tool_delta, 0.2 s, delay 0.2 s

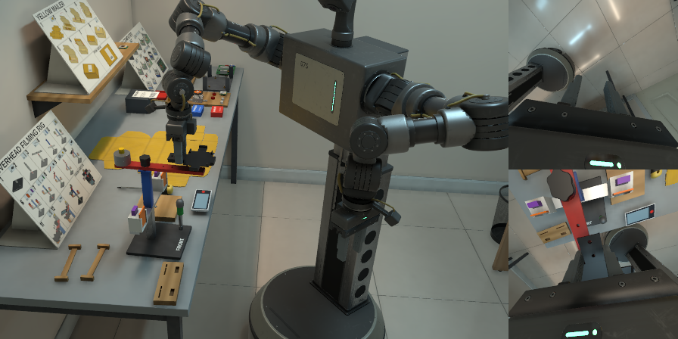R -183 700 1268, 0 100 0, 11 0 99, 35. L 246 746 925, 0 100 0, -79 0 -62, 42. Base. Camera 1002, 2 50 86, 100 -4 0

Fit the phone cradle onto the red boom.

R500501502500500500490 L500499500
